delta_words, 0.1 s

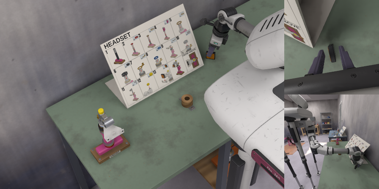R 195 1351 1443, -28 96 8, 29 0 96, 36. Base. Camera 1398, -7 75 66, 100 9 0

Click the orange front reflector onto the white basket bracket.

R down 5 B500500500
